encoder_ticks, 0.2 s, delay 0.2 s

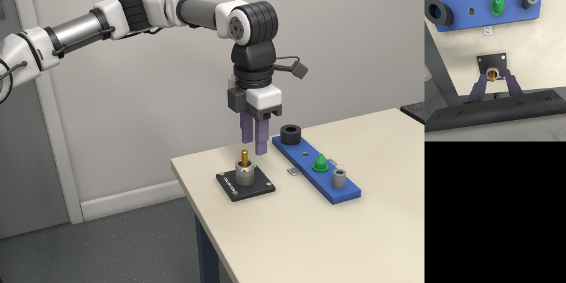R joints -15 100 85 96 80 94 98, 674 -292 98, 0 1 -100, 0 -100 -1, 40. Torso joints 546. Base. Camera 282 -966 541, 36 79 -49, 90 -44 -5
1879,3182,3015,3144,2958,3121,3160,40,546,0,0,2048

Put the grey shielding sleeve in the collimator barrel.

2048,3178,3050,2832,2983,3135,3306,40,546,0,0,2048
